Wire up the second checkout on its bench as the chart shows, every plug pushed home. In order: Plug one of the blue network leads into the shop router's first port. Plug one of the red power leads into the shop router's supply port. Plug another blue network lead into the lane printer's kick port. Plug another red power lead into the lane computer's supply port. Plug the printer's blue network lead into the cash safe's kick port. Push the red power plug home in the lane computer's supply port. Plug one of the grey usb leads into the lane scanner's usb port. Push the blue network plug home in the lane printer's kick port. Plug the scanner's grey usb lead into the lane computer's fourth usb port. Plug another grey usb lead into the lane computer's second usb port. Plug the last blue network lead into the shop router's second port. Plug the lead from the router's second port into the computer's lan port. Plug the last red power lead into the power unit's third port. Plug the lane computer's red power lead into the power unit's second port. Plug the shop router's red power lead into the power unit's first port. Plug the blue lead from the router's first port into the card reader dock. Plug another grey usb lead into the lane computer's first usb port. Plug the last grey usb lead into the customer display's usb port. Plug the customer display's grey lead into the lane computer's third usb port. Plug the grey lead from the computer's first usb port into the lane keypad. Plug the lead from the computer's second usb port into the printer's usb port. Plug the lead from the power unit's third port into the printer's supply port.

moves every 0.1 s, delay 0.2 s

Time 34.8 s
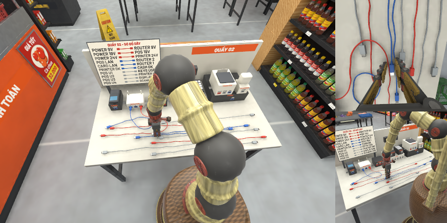C555 R478726364500600500509500400024e500563321

hold
hold
hold
hold
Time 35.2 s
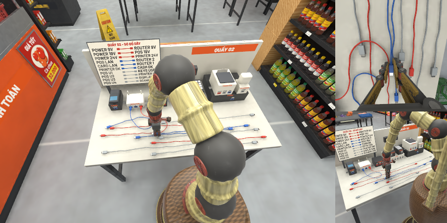C555 R478726364500600500510500400014e500563322

hold
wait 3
R501492500
R502483500
R505470502500504500500
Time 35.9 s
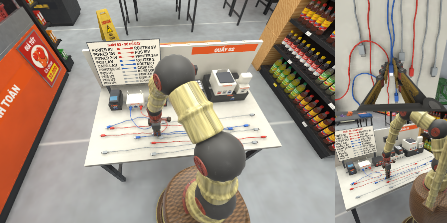C555 R478726364500600500510500400014e500563322

R511461507500508500500
R524459519500513500500
R536463529500517500500
R542467535499518500500
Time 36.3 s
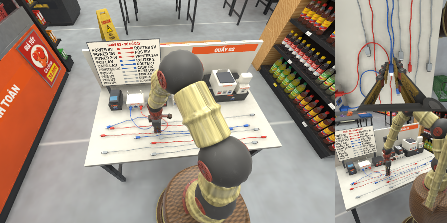C555 R480715365500600501504501400014e505556316

R545469535500518499500
R548472532500518499500
R551476529500519499500
R556481526500519499500
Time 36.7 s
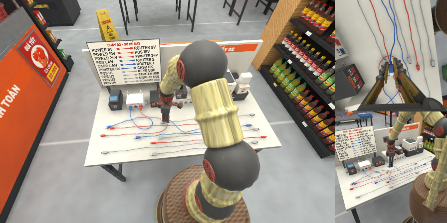C555 R496701378499600500478500402014e516550315

R559487523500518499500
R561492520501518499500
R562496517501519499500
R562498515500519499500
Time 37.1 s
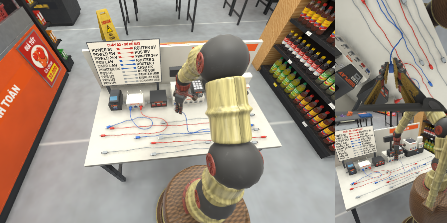C555 R519693390499600500453499412014e528549317

R562499513500519499500
R563499514500518498500
R563499514500518498500
R562499514500519499500
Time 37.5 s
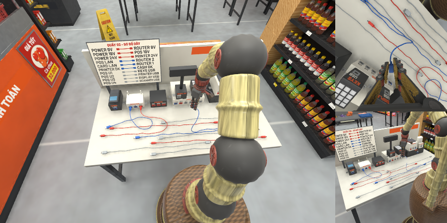C555 R545692397499600500430499428014e539551320

R562500513501519499500
R561501513501518499500
R561501514501518499500
R561502515500519499500
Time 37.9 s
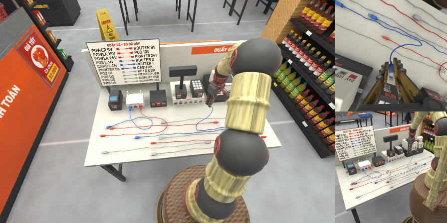C555 R571692403499600500413499450014e551555325

R560503515500518499500
R556503515500517498500
R548504515500515498500
R535504517501510499500
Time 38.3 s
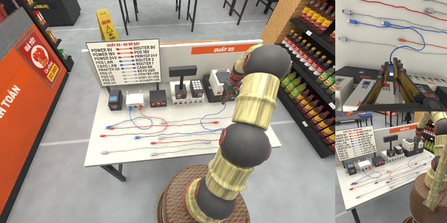C555 R597694409499600500403499475014e564563330

R522505518
R511504515501501499500
R503503511
R500500506
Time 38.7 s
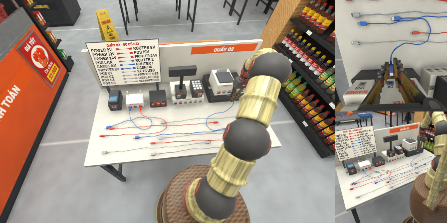C555 R613696417499600500400499490014e572572336

hold
hold
hold
hold
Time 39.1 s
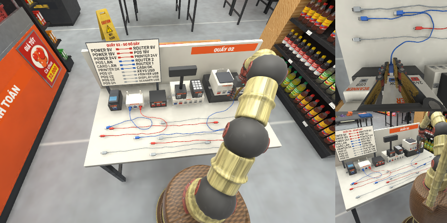C555 R614697420500600500400500490014e573575338

hold
R498498498
R497497498
hold
hold
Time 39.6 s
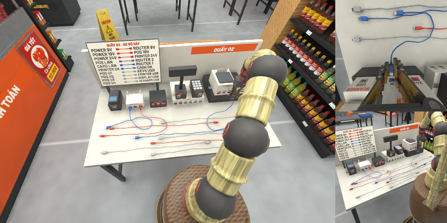C555 R614698420500600500400500490014e572575338

hold
hold
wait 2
R498500505
R497502512
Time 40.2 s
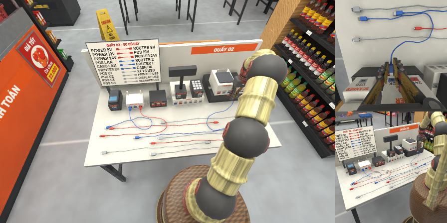C555 R613697420500600500400500490014e572575338

R497502512
R498500508
R499497504
R499496504
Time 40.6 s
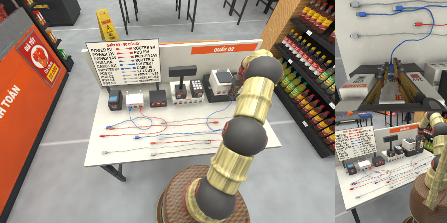C555 R613699424500600500400500490014e572578340

R498497507
R498497510
R499497511
R499497510
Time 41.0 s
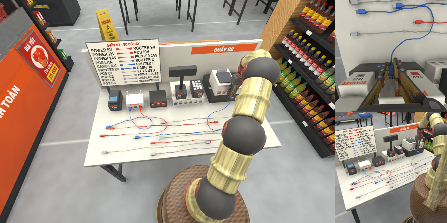C555 R612698427500600500400500490014e572580343

R499497511
hold
R500497503
R500497499
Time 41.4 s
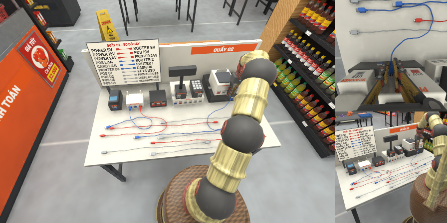C555 R612698430500600498400500490014e572583346

R500497497
R500497497
R500497497
hold
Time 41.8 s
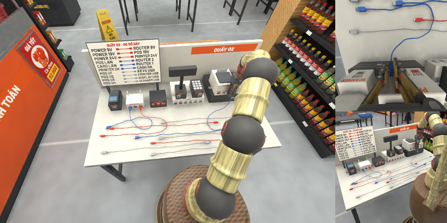C555 R612699428500600500400500490014e572581343

hold
R499497498500500500510
hold
hold
hold
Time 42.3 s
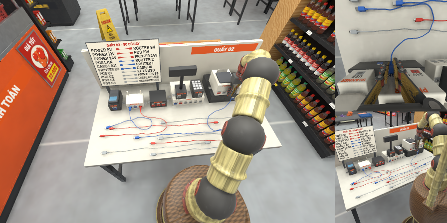C555 R612699428500600500401500490014e572581342

hold
hold
hold
hold
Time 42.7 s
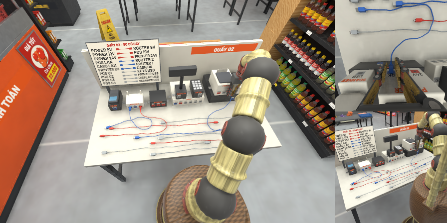C555 R612698428500600500400500490024e572580343

hold
hold
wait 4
R500493493
R500487487500501500526
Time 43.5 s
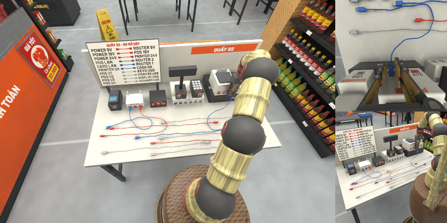C555 R612698428500600500400500490024e572581343

R500480480500503500500
R498477475500507500500
R492482472500514500500
R486491472500522500500
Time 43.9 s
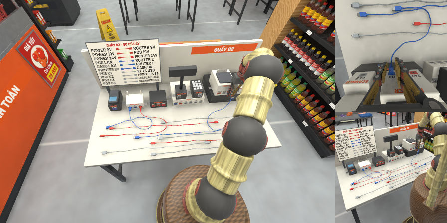C555 R612694423500600500400500492024e572575339

R482500474500526500500
R480506476499526500500
R479511476499526501500
R479513476500527501500
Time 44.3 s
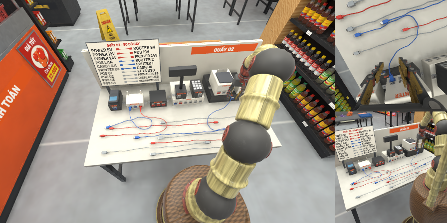C555 R608690413500600501402500521050e568565331

R481513477500527500500
R481514477500526500500
R481515478500526501500
R481517478500526501500
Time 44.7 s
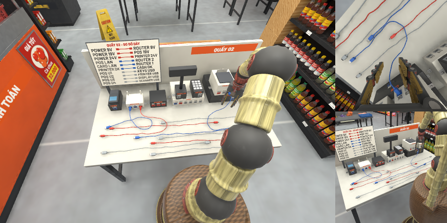C555 R599696403500600501418500558050e564562327

R481517478500526500500
R481517478500526500500
R483516480500525501500
R485516482500523501500
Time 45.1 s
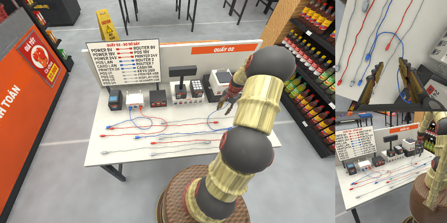C555 R591704394500600501447500585050e561560326

R488515486500519500500
R491513490500515500500
R494512493500509500500
R496511495
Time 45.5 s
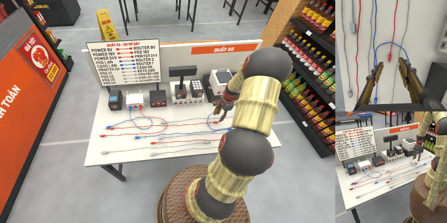C555 R585712387500600500478500598050e560561325

R498505497
Re504500509
hold
hold
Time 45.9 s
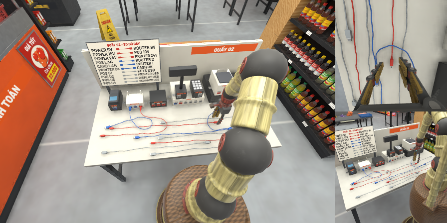C555 R583717385500600500486500599050e560563327

hold
hold
hold
R498505499500502500476
R496513500500504500500
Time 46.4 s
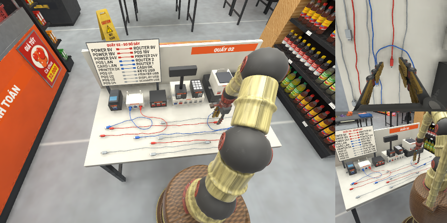C555 R583717385500600500486500599050e560563328

R496519500500505500500
R497520500500505500500
R498517499
R498511498501501500500
